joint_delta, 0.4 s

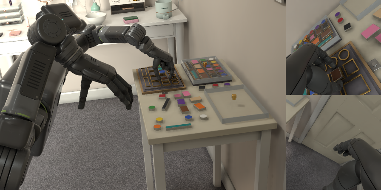R joints 164 76 -78 119 -72 111 -133, 368 -328 263, 0 0 -100, 100 0 0, 96, tips 15 -12 123, 21 106 124, 4 106 125, -13 107 122, -28 104 102. L joints 123 73 -90 119 69 -74 53, 555 321 40, 2 0 -100, -100 -8 -2, 20, tips 15 -23 124, 15 -69 125, 7 -45 62, -10 -43 56, -22 -42 51. Torso joints 73. Base. Camera 478 -1168 684, -1 90 -44, 100 -2 -8

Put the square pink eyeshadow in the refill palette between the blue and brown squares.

L497482524463586549336501t500500501i500499500m499500507r500502506l501502505 B500500500
